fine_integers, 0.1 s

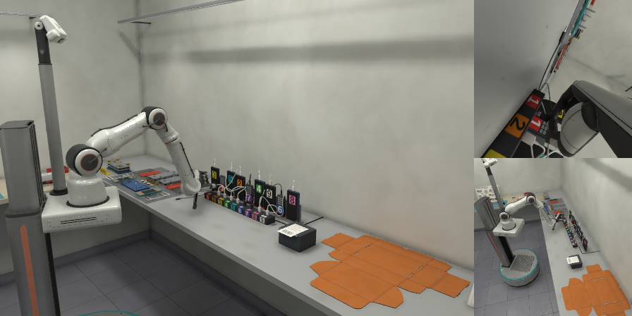R 720 401 862, 91 36 -21, -37 93 -1, 0, tips 24 56 155, 27 73 157, 10 64 89, -14 61 79, -31 59 72. Base. Camera 148 -1640 1538, 32 92 -24, 94 -33 -1
72026,40117,86208,-3403,17548,2678,0,2381,5585,15512,2656,7333,15708,969,6415,8870,-1444,6127,7933,-3116,5934,7217,0,0,0

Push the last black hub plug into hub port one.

71968,40302,86439,-3867,18164,1932,0,2484,6092,15215,2757,6830,15407,869,6415,8970,-1416,6112,7934,-3088,5942,7244,5,11,2
